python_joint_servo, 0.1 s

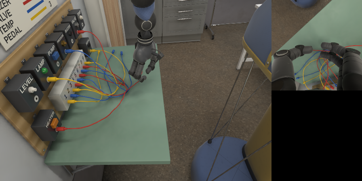R joints 107 27 -121 129 -69 -6 138, 567 -125 908, 6 -10 -99, 64 76 -4, 21, tips 0 -23 159, 15 21 160, -15 21 160. Torso joints 730. Base. Camera 534 523 1410, 10 -73 -67, -99 -4 -9
arm.servo_j([1.863, 0.469, -2.120, 2.256, -1.204, -0.101, 2.410])
arm.gripper.move(0.021)
arm.move_thumb(0.000, -0.023, 0.159)
arm.move_index(0.015, 0.021, 0.160)
arm.move_middle(-0.015, 0.021, 0.160)
torso.move(0.730)
base.move(0.000, 0.000, 0.000)

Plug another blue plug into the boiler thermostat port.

arm.servo_j([1.861, 0.479, -2.127, 2.255, -1.211, -0.100, 2.422])
arm.move_thumb(0.000, -0.022, 0.159)
torso.move(0.732)
base.move(0.000, 0.000, 0.001)
